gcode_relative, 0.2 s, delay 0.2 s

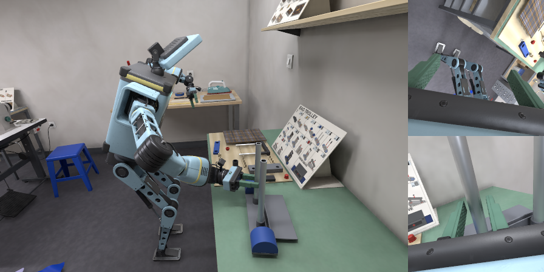R 524 -504 899, 88 -46 8, -46 -89 -1, 33. L 276 481 958, 20 -55 -81, 29 -76 58, 110. Base. Camera 333 -1171 1403, 0 91 -40, 100 -3 -7

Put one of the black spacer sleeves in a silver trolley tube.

T1 G91 G1 X-11.1 Y6.7 Z-1.3 A0.3 B0.3 C0.0 S33.1
